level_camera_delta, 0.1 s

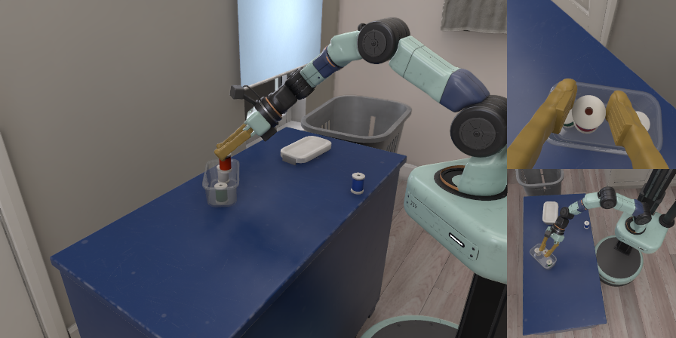R -77 378 835, -77 64 -7, 2 13 99, 29. Camera 502, -1 46 89, 100 3 0

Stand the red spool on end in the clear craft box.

R479502512500500501498
